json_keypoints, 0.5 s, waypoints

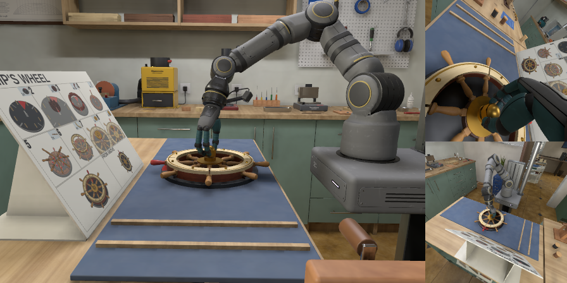R 465 5 71, -8 -12 -99, 51 85 -15, 23, tips 13 21 104, 19 56 105, 3 57 105. Base. Camera 450 808 268, 1 -98 -21, -100 -2 1
{"arm": {"points": [474.4, 20.0, 189.7, 454.2, -13.0, 74.1, 476.2, 23.4, 67.8], "thumb": [12.6, 20.7, 104.0], "index": [18.6, 55.9, 105.4], "middle": [3.3, 56.8, 105.1]}, "base": [0.0, 0.0, 0.000]}

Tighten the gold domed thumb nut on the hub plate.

{"arm": {"points": [483.0, 3.8, 189.0, 452.4, 6.0, 72.2, 480.0, 3.7, 68.3], "thumb": [14.2, 33.3, 101.0], "index": [17.7, 46.8, 103.0], "middle": [3.6, 51.1, 103.2]}}
